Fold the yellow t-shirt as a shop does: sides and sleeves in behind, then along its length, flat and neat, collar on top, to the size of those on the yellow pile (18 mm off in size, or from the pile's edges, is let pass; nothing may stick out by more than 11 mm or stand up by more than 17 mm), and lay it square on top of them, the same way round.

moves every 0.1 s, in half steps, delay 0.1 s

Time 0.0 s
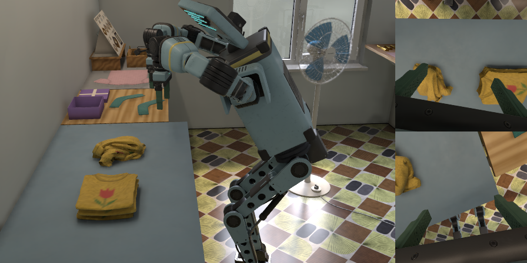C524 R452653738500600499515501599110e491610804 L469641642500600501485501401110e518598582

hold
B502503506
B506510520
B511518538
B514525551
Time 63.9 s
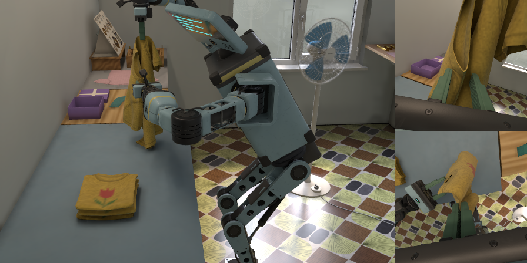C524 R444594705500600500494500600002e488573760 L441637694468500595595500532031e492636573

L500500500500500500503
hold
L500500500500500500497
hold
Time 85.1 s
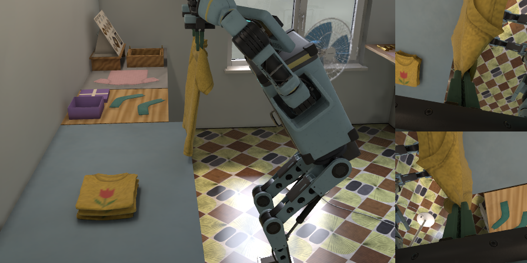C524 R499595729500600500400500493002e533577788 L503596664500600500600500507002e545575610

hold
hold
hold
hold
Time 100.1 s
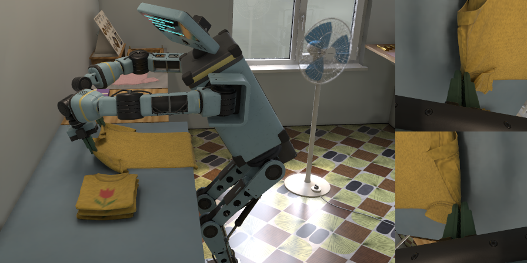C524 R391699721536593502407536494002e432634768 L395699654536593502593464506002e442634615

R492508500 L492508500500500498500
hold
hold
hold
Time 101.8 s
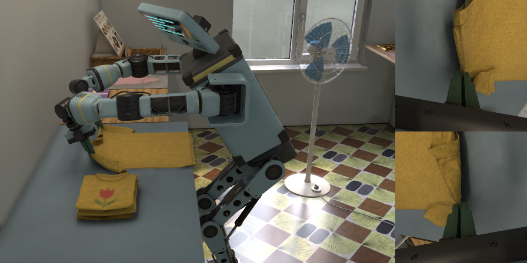C524 R389702721538593502408538494002e431637763 L393702654537593503593463506002e441637620

R488512498 L488512500
R488512500 L486512498
R486512498 L486512498
R486514498502498500500 L486514498
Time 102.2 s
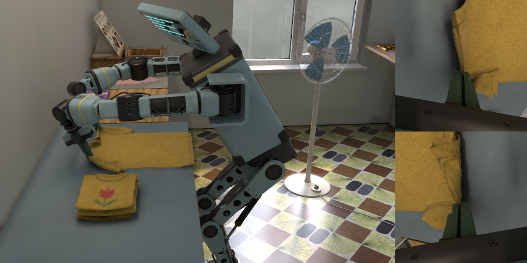C524 R387704721538593502408538494002e431639759 L391704654537593503593463506002e441639625

R486514498 L486514500
R486512500 L488512498
R486512500 L488512498
R488512498 L488510498
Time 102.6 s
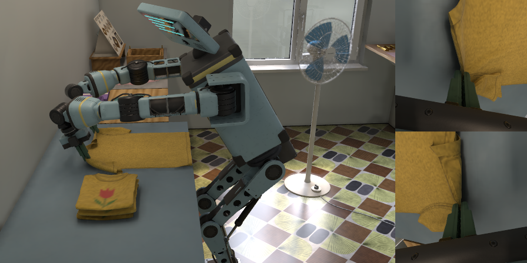C524 R384707721538592503408538494002e432643751 L388707653537593503593463506002e441643632

R490510498 L492508500e508528578
R494506500 Le507520556
R496504500
hold
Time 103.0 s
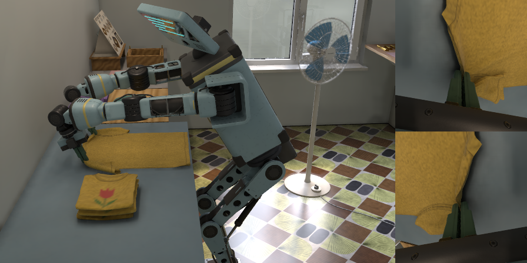C524 R382709721538592503408538494002e433646742 L386709653537593503593463506002e442648645

hold
hold
hold
hold
hold
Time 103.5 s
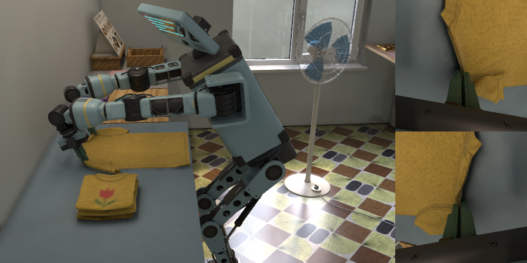C524 R381710721538593503408538494002e434647741 L386709653537593502593463506002e442648646

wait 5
R500498500500500500510 L500500500500500500510e495492474
R500498500500502500520e496494514 L502500500500500500520e493486454
R502498498e494492520 L504498500e493486460
R500498500498500500500e494492518 Le498492480
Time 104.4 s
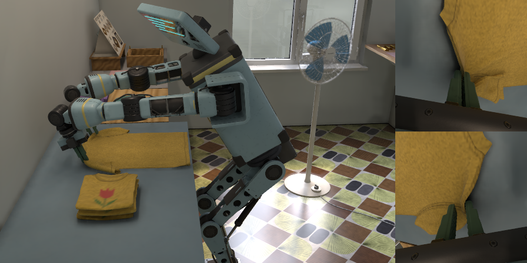C524 R381709721538593503408538494022e434646742 L386709653537593502593463506002e441646641

R500498500 L500496500
L500498500
hold
hold
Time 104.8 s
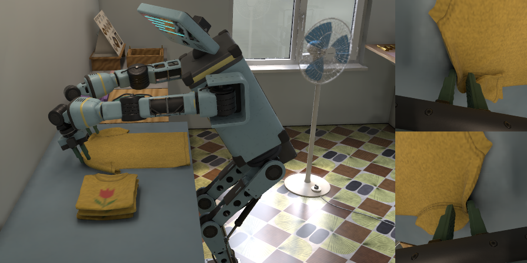C524 R382709720537593502407537494022e433645744 L387708653537593502593463506022e441645638

hold
hold
R500492502500502502500 L500494500500502500500
R498482502502502504503 L498484498500502502503
R498464504502502506500 L496468496500502506500
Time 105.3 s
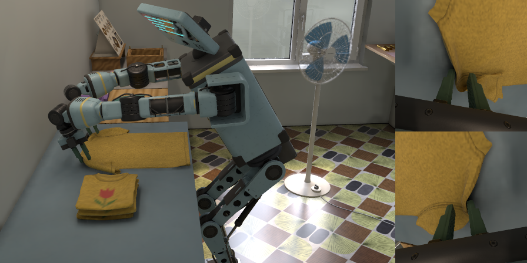C524 R382709720537593502407537495022e433644746 L387708653537593502593463505022e441645637

R500452502500506508500 L496454494502506510506
R500444508502514512500 L500448490504514512500
R504448514504522512505 L506448488504522512500
R512454520504526510500 L516452482504526510500
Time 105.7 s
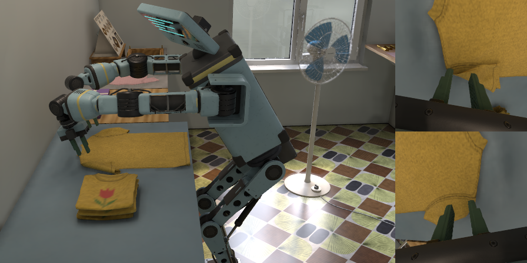C524 R381699721531595502405531500025e431635758 L386699652531595502595469500028e440636625

R519460524504530510500 L523456475506528510505
R529462529506530510500 L533460471506530510500
R535464531506530510505 L539462469506532510500
R539470533504530510500 L543466467506530508500
